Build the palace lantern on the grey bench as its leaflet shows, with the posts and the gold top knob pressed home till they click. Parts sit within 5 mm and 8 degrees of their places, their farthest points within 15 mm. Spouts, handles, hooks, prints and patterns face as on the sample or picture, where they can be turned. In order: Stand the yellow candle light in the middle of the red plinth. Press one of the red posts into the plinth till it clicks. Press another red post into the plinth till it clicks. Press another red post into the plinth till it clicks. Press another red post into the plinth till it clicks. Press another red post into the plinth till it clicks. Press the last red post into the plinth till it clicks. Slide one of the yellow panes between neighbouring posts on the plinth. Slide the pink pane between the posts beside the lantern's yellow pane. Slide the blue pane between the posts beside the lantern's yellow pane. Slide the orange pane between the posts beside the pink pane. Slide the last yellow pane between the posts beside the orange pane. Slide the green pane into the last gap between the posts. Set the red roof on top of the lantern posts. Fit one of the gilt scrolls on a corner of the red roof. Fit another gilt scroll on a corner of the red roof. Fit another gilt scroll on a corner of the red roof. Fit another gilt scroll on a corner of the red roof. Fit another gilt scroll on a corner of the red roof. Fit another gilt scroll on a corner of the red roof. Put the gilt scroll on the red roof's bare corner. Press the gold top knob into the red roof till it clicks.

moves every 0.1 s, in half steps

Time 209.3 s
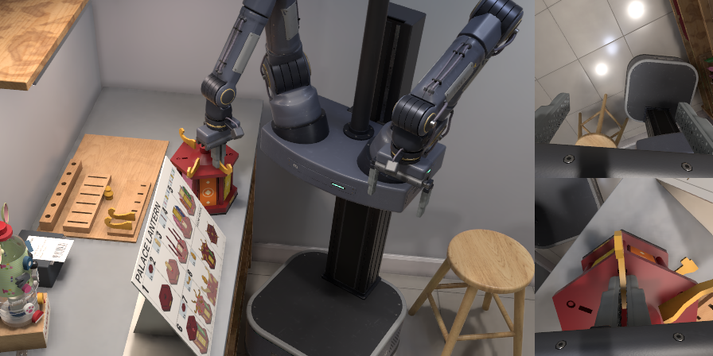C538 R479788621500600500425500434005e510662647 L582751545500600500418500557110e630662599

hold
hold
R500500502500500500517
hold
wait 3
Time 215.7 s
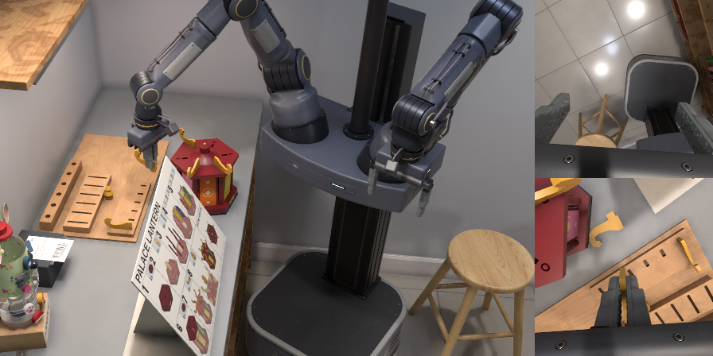C538 R437784614500600500441500419005e489673637 L582751545500600500418500557110e630662599

R540476535502538500500
R540478537502538500500
R540476537500538500500
R540476537500538500500
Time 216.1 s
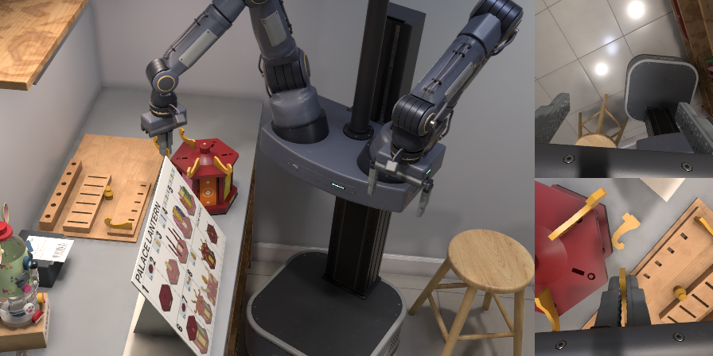C538 R445779622499600500420499440005e498667642 L582751545500600500418500557110e630662599

R540478535500536498500
R540478535500536498500e541482523
R540478537500538500500
R540478535502538500500
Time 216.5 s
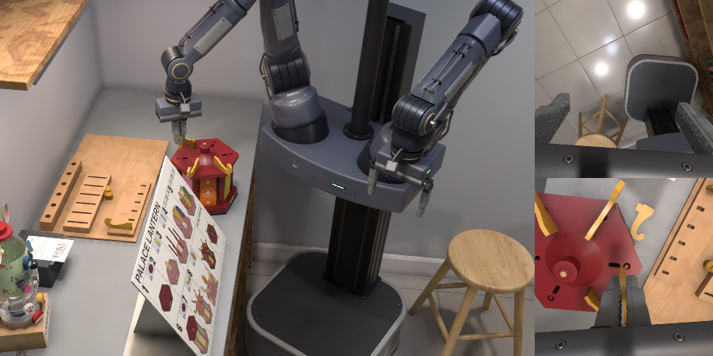C538 R454774629500600499406500465005e506662649 L582751545500600500418500557110e630662599

R540478535502538500500
R540478537500538500500
R540480537500538500500
R540484537500538500500e554494507
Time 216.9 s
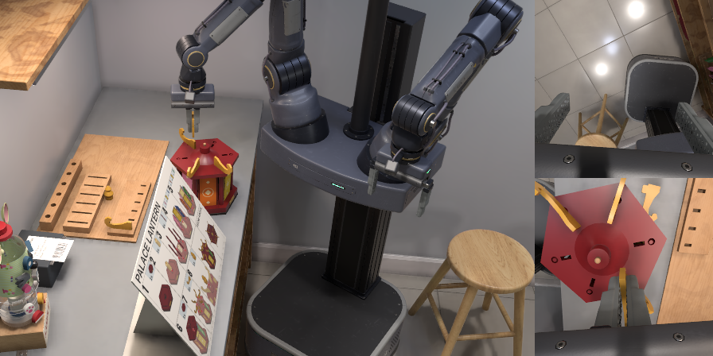C538 R462770637500600500400500494005e516659656 L582751545500600500418500557110e630662599

R540490535500538500500e554498497
R540500535500538498500
R538510534502536498500
R532524530502530500500
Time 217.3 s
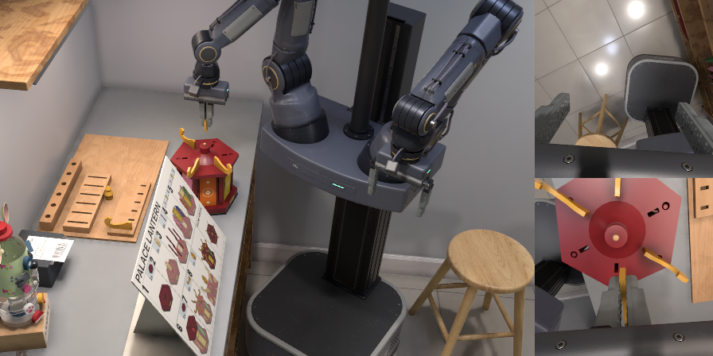C538 R471771644500600500402500521005e527659655 L582751545500600500418500557110e630662599

R525538524500524500500
R515550517500516500500
R509556511500510500500
R504540504
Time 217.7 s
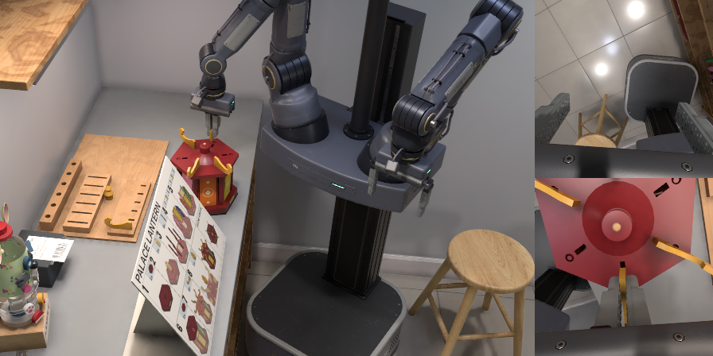C538 R474782647500600500405500532005e521660652 L582751545500600500418500557110e630662599

R502522502
R502508502
hold
hold
hold
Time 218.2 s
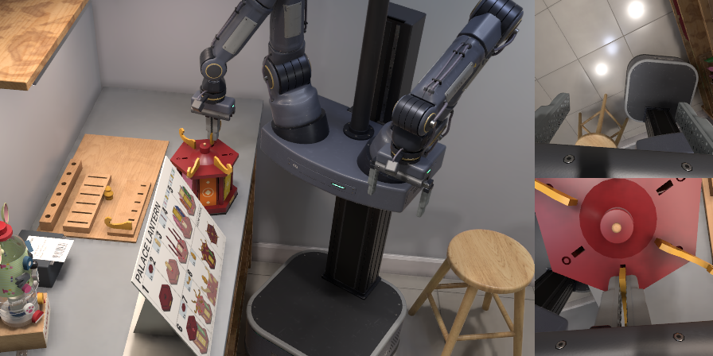C538 R474784647500600500405500532005e517660652 L582751545500600500418500557110e630662599

R500502502
R498508502
R500508502
R500506502
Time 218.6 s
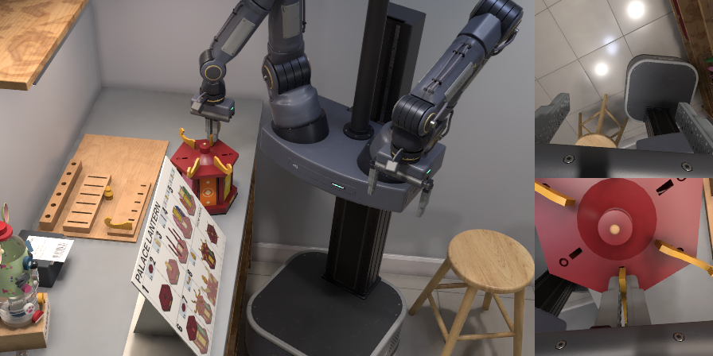C538 R474785647500600500405500532005e516660651 L582751545500600500418500557110e630662599

R502504500
R504502500
hold
R506502500
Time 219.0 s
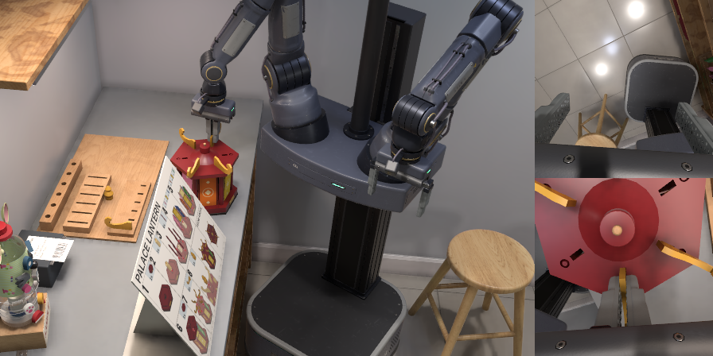C538 R474785646500600500405500532005e515660651 L582751545500600500418500557110e630662599

R504502502
R502504502
R500508502
R498510502
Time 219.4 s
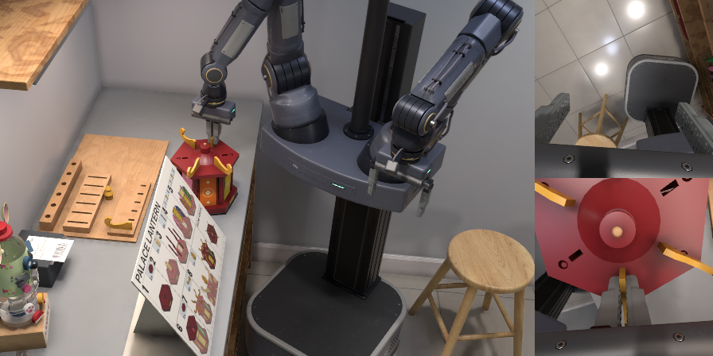C538 R474787646500600500405500532005e514661650 L582751545500600500418500557110e630662599

R498508504
R498504502
hold
R500500502
hold
R500500502500500500517
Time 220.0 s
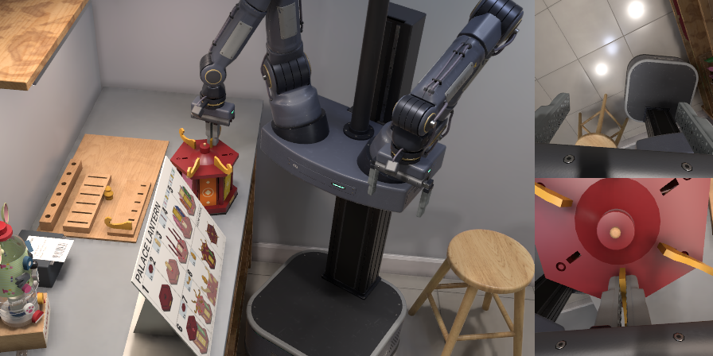C538 R474788646500600500405500532005e512661650 L582751545500600500418500557110e630662599

hold
hold
hold
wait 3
R502498502
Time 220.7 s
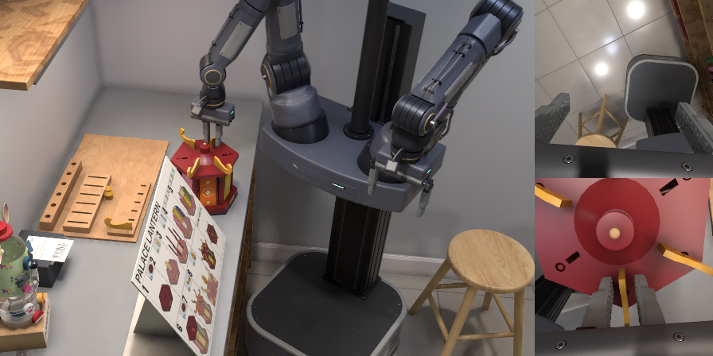C538 R474788646500600500405500532022e512661650 L582751545500600500418500557110e630662599

hold
R502498502
R500494502
R500484502
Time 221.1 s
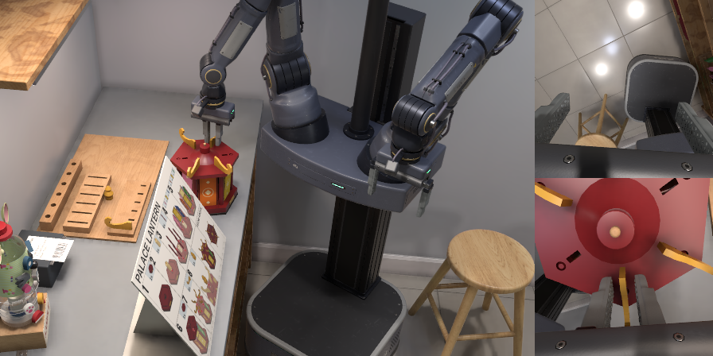C538 R474787647500600500405500532022e513661650 L582751545500600500418500557110e630662599

R502470502
R500446500500498500500e563492514
R494430498500494500500e573494515
R481436491500486500500
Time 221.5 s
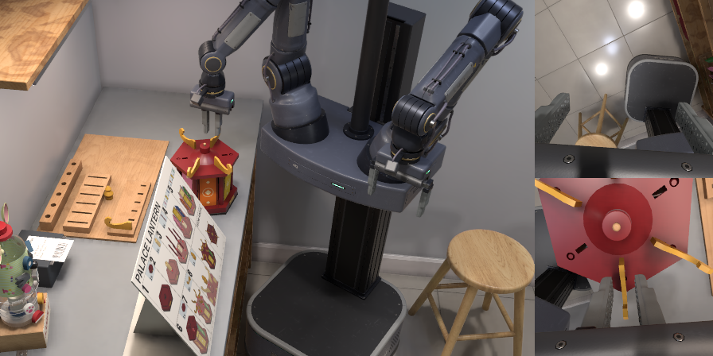C538 R473777646500600500405500530022e524659654 L582751545500600500418500557110e630662599

R467458486500476500500
R455482479500468500500
R449500475500464500500
R450514473500462500500
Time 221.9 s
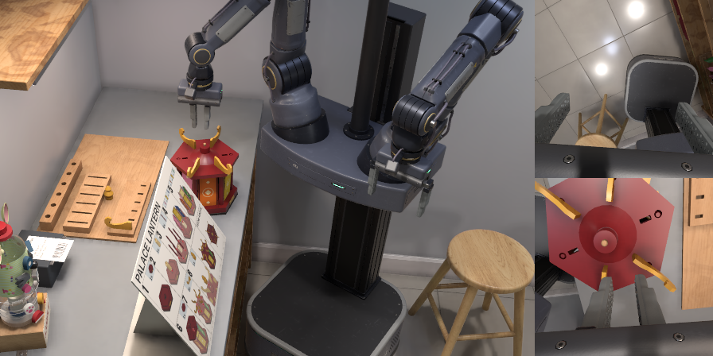C538 R464772642500600500400500508022e519659656 L582751545500600500418500557110e630662599

R450520471500462500500
R452522469498462500500
R454522469498462500500e450518469
R456522467500460502500
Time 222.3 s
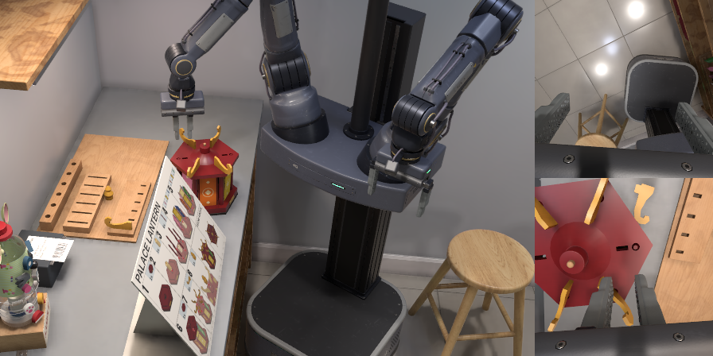C538 R453777635501600500402501479022e505662652 L582751545500600500418500557110e630662599

R458522465500462502500
R458522465498462500500
R458522463498462500500
R460522461500462500500
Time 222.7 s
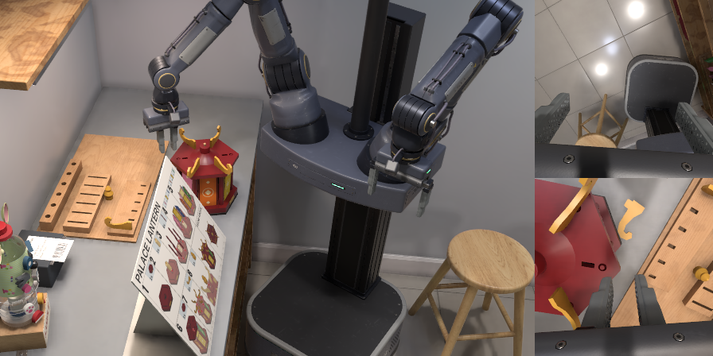C538 R444782626500600500413500451022e495667645 L582751545500600500418500557110e630662599

R462520462500462500500
R464520460498462502500
R464522460498462502500e468528470
R467522458498462500500e468532468
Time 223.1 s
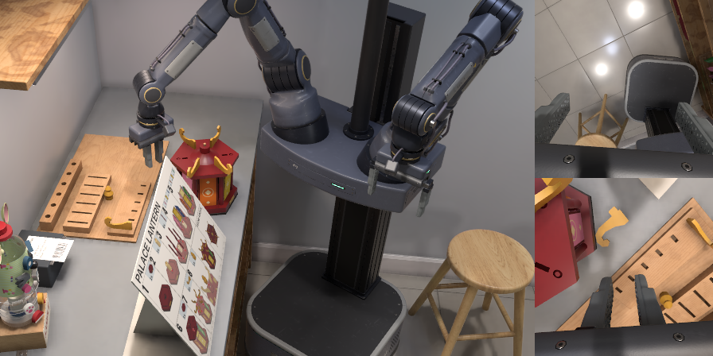C538 R435787617500600500431500428022e487673638 L582751545500600500418500557110e630662599

R467522456500462500500
R469522454500462502500
R471520454498462502500
R471520454498462500500
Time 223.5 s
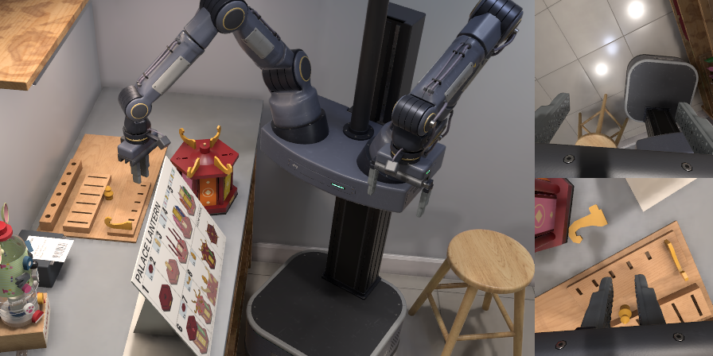C538 R428792607500600500455500411022e481681632 L582751545500600500418500557110e630662599

R471524450500462500500
R475530450500464500500
R477536452498464500500
R480548461498470502500
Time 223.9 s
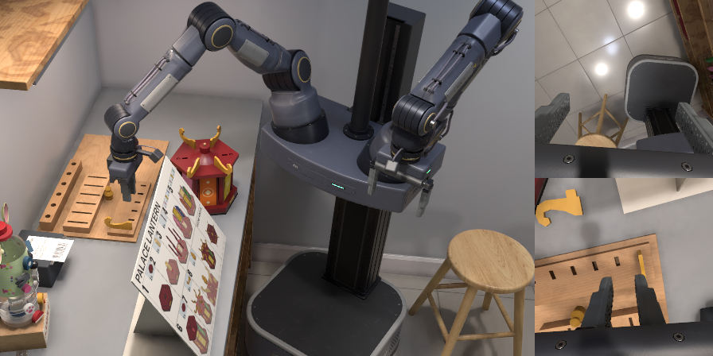C538 R422799596501600500483500402022e474691627 L582751545500600500418500557110e630662599

R488552473500480502500e482548471
R495542486500488500500e487538477
R498526496
R500508500
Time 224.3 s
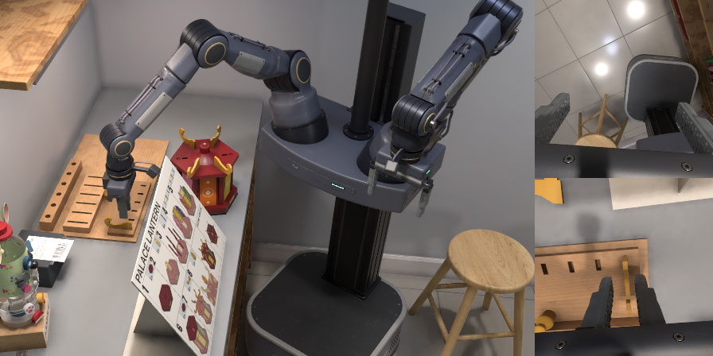C538 R420808591500600501493501400022e471698623 L582751545500600500418500557110e630662599

hold
hold
R500508500
R498520498
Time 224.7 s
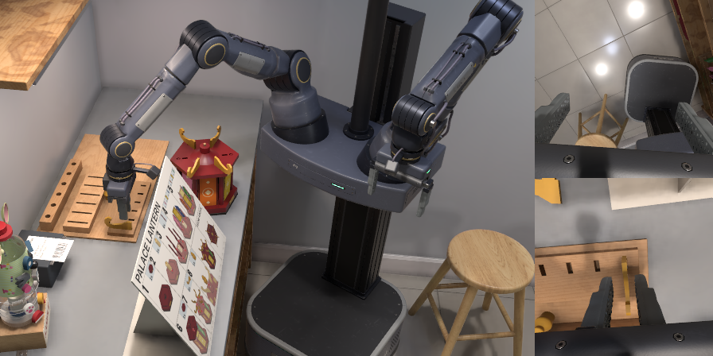C538 R420809591500600500493500400022e470699623 L582751545500600500418500557110e630662599

R498536500
R500546500
R502538500
R502524502500500500478
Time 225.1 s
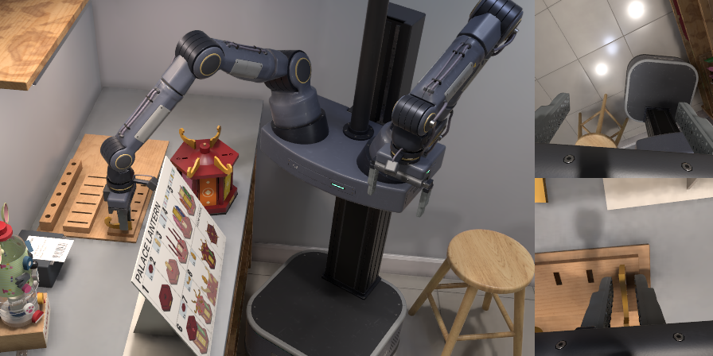C538 R420818591500600500492500400022e468705621 L582751545500600500418500557110e630662599

R502510502
R502504502
hold
hold
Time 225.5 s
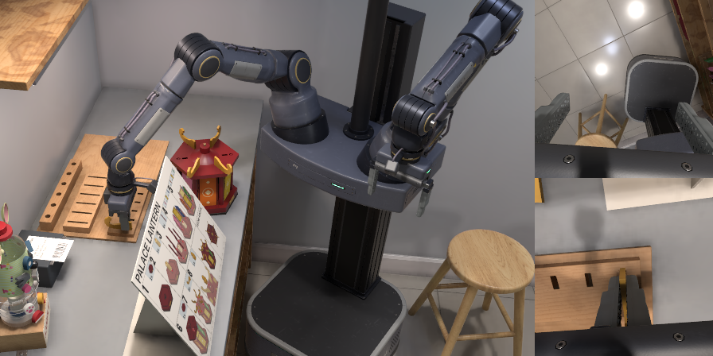C538 R420819591500600500492501400005e467706620 L582751545500600500418500557110e630662599

hold
hold
R502486500
R502468502498502502500
R502444504500504502500
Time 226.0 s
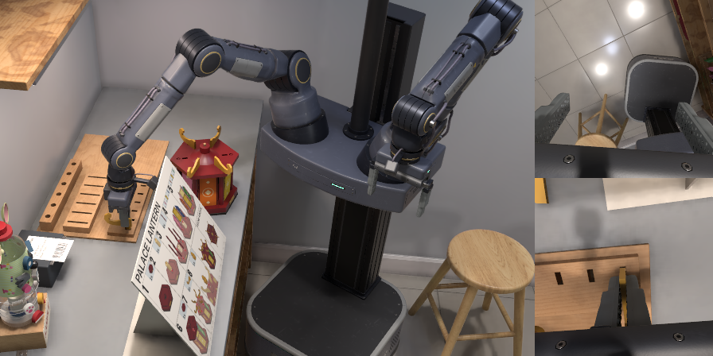C538 R420815591500600500491500400005e468703621 L582751545500600500418500557110e630662599

R504426506500506500500e523454511
R509422513500514498500e527452514
R515426519500522500500
R518436525500528500500
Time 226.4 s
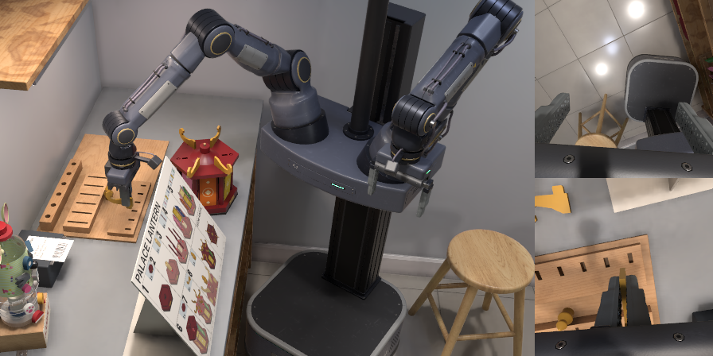C538 R422799594499600500479500402005e474692625 L582751545500600500418500557110e630662599

R520446527500530500500
R522454529500536500500
R524460530500538498500
R524466530500538498500
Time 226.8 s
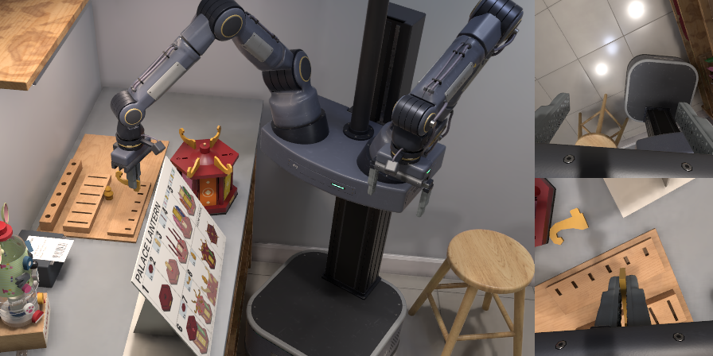C538 R427789600500600499453499411005e480683630 L582751545500600500418500557110e630662599

R524470532502538500500
R526474530502538500500e532474506
R526476528500538500500e532476506
R526478528500538500500
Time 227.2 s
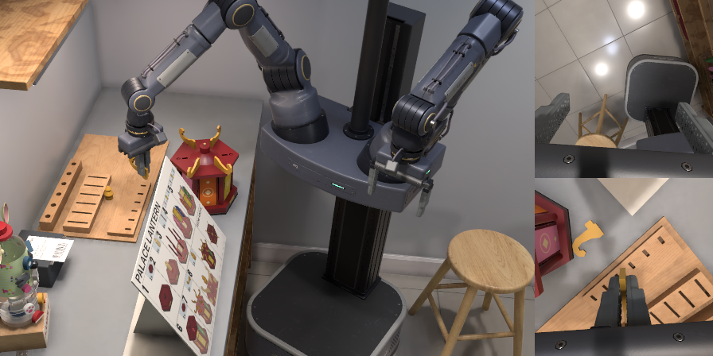C538 R432784606500600500430500429005e487677632 L582751545500600500418500557110e630662599

R526482528500536500500
R526482528500536500500
R528484528500538500500
R528486526500538498500
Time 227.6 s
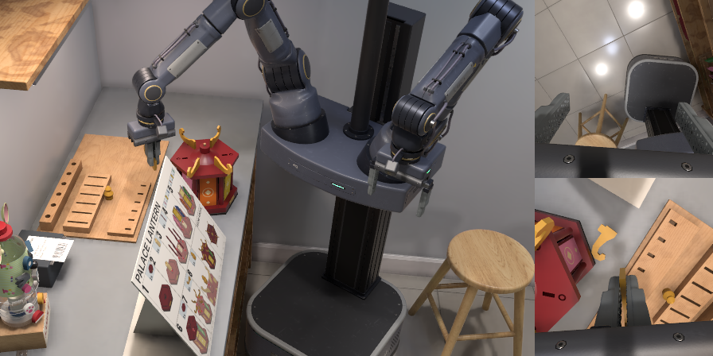C538 R438780612500600500412499452005e493672636 L582751545500600500418500557110e630662599

R529486524500538498500
R529486524502538500500e532488504
R529486524502538500500e534488502
R529486524500536500500e532486506
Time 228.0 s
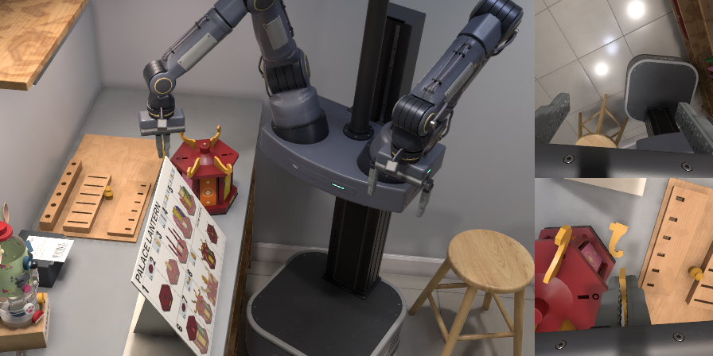C538 R444777617500600500402500479005e499669638 L582751545500600500418500557110e630662599

R529488524500536500500
R531488522500538500500
R531486522500538500500
R533486522500538500500
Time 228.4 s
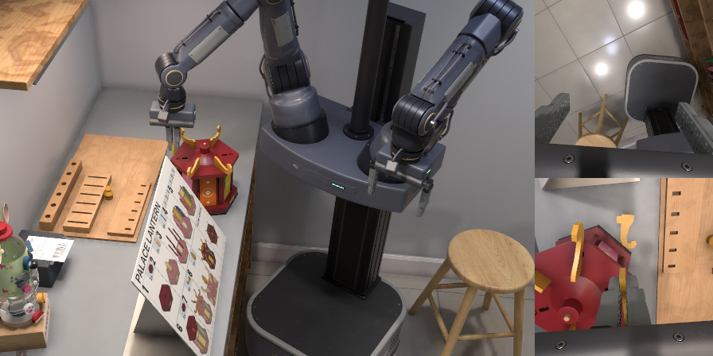C538 R451775621500600500400500508005e506665640 L582751545500600500418500557110e630662599

R533488522500538500500
R531488520500538500500
R531486518500538500500e538494500
R533486518500538498500e542496499
